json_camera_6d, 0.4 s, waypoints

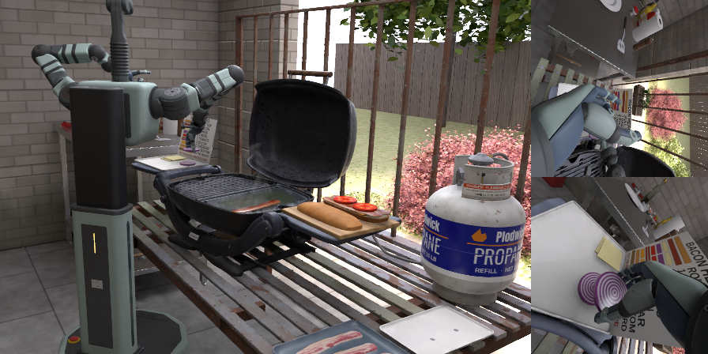R -349 -133 2349, -3 97 25, -44 -24 86, 70, tips 13 -3 105, 18 80 105, 3 80 105, -10 75 102. L -542 -450 2286, 89 -10 44, 30 -60 -74, 39, tips 12 -4 104, 13 -74 105, 6 -37 62, -8 -34 55. Base. Camera 772, 2 -97 -24
{"right": {"position": [-0.349, -0.133, 2.349], "rotation": [-0.895, 0.081, -0.438, -0.444, -0.235, 0.865], "gripper": 0.070, "thumb": [0.013, -0.003, 0.105], "index": [0.018, 0.080, 0.105], "middle": [0.003, 0.080, 0.105], "ring": [-0.010, 0.075, 0.102]}, "left": {"position": [-0.542, -0.450, 2.286], "rotation": [-0.342, -0.792, 0.507, 0.302, -0.603, -0.739], "gripper": 0.039, "thumb": [0.012, -0.004, 0.104], "index": [0.013, -0.074, 0.105], "middle": [0.006, -0.037, 0.062], "ring": [-0.008, -0.034, 0.055]}, "base": [0.000, 0.000, 0.000]}

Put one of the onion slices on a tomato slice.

{"right": {"position": [-0.319, -0.136, 2.308], "rotation": [-0.999, -0.025, -0.021, -0.015, -0.244, 0.970], "gripper": 0.056, "thumb": [0.012, 0.002, 0.106], "index": [0.018, 0.078, 0.106], "middle": [0.003, 0.077, 0.105], "ring": [-0.010, 0.075, 0.102]}, "left": {"position": [-0.542, -0.450, 2.286], "rotation": [-0.342, -0.792, 0.506, 0.302, -0.603, -0.738], "gripper": 0.039, "thumb": [0.012, -0.003, 0.105], "index": [0.013, -0.075, 0.105], "middle": [0.006, -0.037, 0.062], "ring": [-0.008, -0.034, 0.055]}, "base": [0.000, 0.000, 0.000]}
